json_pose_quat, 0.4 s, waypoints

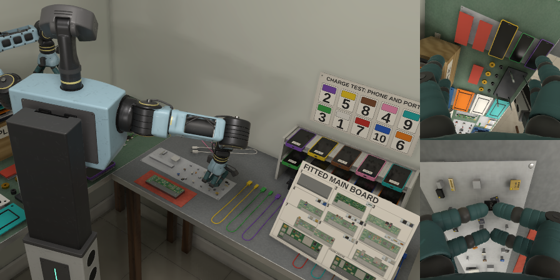R 378 -406 872, 5 13 -99, -94 35 0, 4, tips 19 -9 110, 19 11 110, -19 8 109, -19 -8 108. L 418 319 1177, 0 0 -100, 0 -100 0, 112, tips 19 66 131, 19 -66 131, -19 -66 131, -19 66 131. Base. Camera -1015 -670 1982, 83 18 -53, 25 -96 7
{"right": {"position": [0.378, -0.406, 0.872], "rotation": [0.057, -0.569, 0.819, 0.039], "gripper": 0.004, "thumb": [0.019, -0.009, 0.110], "index": [0.019, 0.011, 0.110], "middle": [-0.019, 0.008, 0.109], "ring": [-0.019, -0.008, 0.108]}, "left": {"position": [0.418, 0.319, 1.177], "rotation": [0.000, 1.000, 0.000, -0.001], "gripper": 0.112, "thumb": [0.019, 0.066, 0.131], "index": [0.019, -0.066, 0.131], "middle": [-0.019, -0.066, 0.131], "ring": [-0.019, 0.066, 0.131]}, "base": [0.000, 0.000, 0.000]}

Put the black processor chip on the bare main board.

{"right": {"position": [0.339, -0.284, 0.886], "rotation": [0.058, -0.569, 0.819, 0.041], "gripper": 0.000, "thumb": [0.019, -0.008, 0.109], "index": [0.019, 0.008, 0.109], "middle": [-0.019, 0.008, 0.108]}}
